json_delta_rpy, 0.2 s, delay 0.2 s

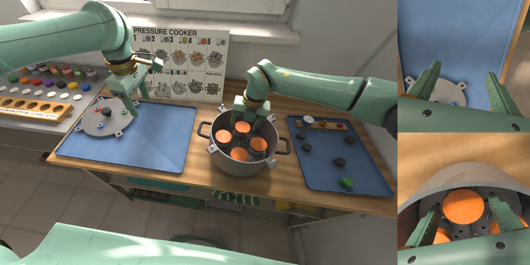R 542 -105 853, -1 2 -100, -12 -99 -1, 71. L 485 241 975, 1 -1 -100, -99 13 -1, 66. Base. Head 8 54. Camera 158 10 1316, 58 8 -81, 14 -99 0

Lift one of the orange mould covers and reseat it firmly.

{"right": {"position": {"x": 0.5, "y": 0.2, "z": -0.1}, "rotation": {"roll": 0.0, "pitch": -0.2, "yaw": -0.3}, "grip": 0.30}}
